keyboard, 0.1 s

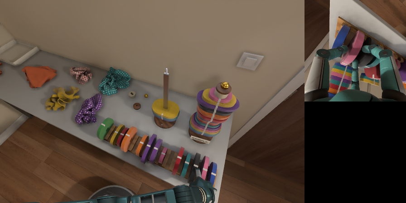R 179 792 93, 21 87 45, -91 0 42, 42, tips 0 -30 152, 25 15 152, -25 15 152. Base. Camera 1692, -5 82 57, 100 6 0

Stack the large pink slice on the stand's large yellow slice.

> x1 thumb 0 2 1 index -2 -1 0 middle 2 -1 0
